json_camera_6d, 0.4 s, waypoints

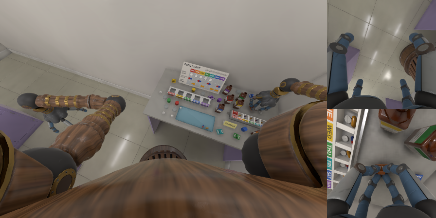R 749 -16 905, 0 45 89, 69 -65 32, 18, tips 0 -19 178, 19 0 178, -1 18 178, -18 1 178. L -681 84 814, 0 44 90, 67 -66 33, 195, tips 0 110 179, 110 0 179, 0 -110 179, -110 0 179. Camera 837, 0 -44 -90
{"right": {"position": [0.749, -0.016, 0.905], "rotation": [-0.723, -0.618, 0.310, 0.691, -0.646, 0.323], "gripper": 0.018, "thumb": [0.000, -0.019, 0.178], "index": [0.019, 0.000, 0.178], "middle": [-0.001, 0.018, 0.178], "ring": [-0.018, 0.001, 0.178]}, "left": {"position": [-0.681, 0.084, 0.814], "rotation": [-0.742, -0.602, 0.296, 0.671, -0.663, 0.332], "gripper": 0.195, "thumb": [0.000, 0.110, 0.179], "index": [0.110, 0.000, 0.179], "middle": [0.000, -0.110, 0.179], "ring": [-0.110, 0.000, 0.179]}}

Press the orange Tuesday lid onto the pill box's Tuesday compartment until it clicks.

{"right": {"position": [0.748, -0.028, 0.880], "rotation": [-0.723, -0.618, 0.309, 0.691, -0.647, 0.323], "gripper": 0.003, "thumb": [0.000, -0.012, 0.175], "index": [0.009, 0.000, 0.173], "middle": [0.000, 0.009, 0.174], "ring": [-0.008, -0.001, 0.173]}, "left": {"position": [-0.682, 0.085, 0.813], "rotation": [-0.742, -0.602, 0.296, 0.671, -0.664, 0.331], "gripper": 0.195, "thumb": [0.000, 0.110, 0.179], "index": [0.110, 0.000, 0.179], "middle": [0.000, -0.110, 0.179], "ring": [-0.110, 0.000, 0.179]}}
